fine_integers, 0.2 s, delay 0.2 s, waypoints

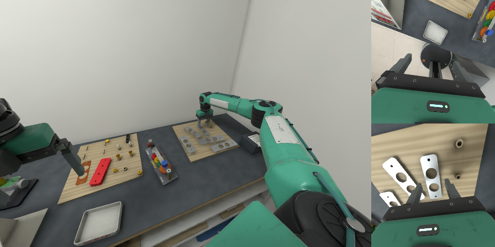R 700 -559 56, 1 1 -100, -18 -98 -1, 60. L 411 122 317, 0 0 -100, 0 -100 0, 110. Base. Head -32 33. Camera 131 -49 561, 71 -44 -55, -53 -85 0
70003,-55937,5643,-31183,2786,-112,6014,41111,12214,31735,-31398,-4,12,11000,0,0,0,-5596,5765

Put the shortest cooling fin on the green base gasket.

69811,-55813,4736,-31181,2783,-108,6014,41114,12190,31738,-31407,-4,-1,11000,2,-2,2,-5633,5798
